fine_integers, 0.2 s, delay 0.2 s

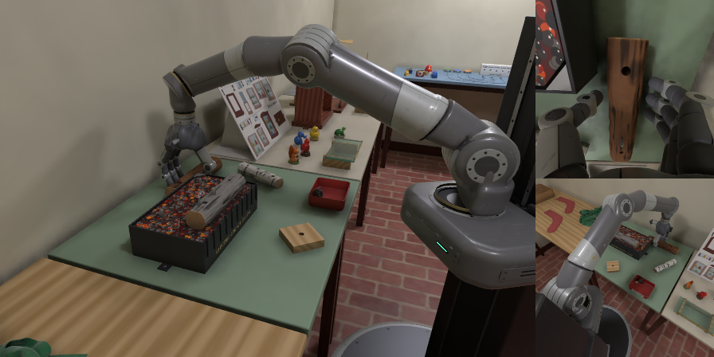R 634 -438 34, 0 -1 -100, 85 -52 0, 74, tips 0 -50 176, 30 47 178, 0 47 179, -30 47 178. Base. Camera 618 625 528, -18 -89 -43, -98 19 2
63384,-43779,3367,27354,15360,-115,7371,0,-4955,17577,3034,4735,17802,0,4746,17853,-3034,4745,17832,0,0,0

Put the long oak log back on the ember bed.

63384,-43793,3390,27350,15357,-117,6193,0,-4303,17580,3034,4057,17805,0,4067,17856,-3034,4067,17836,2,0,1
